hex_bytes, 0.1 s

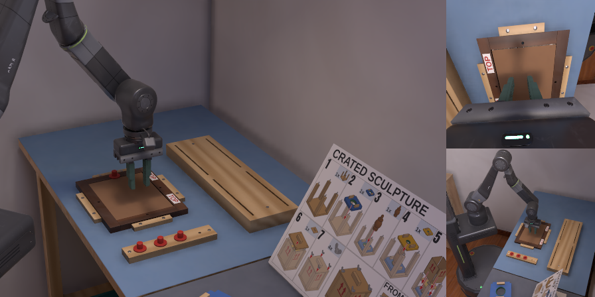R -187 839 1541, 0 100 0, -87 0 -49, 28. Base. Camera 905, 1 43 90, 100 -3 0

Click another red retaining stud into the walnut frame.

9597E7804800800800BEC800800800
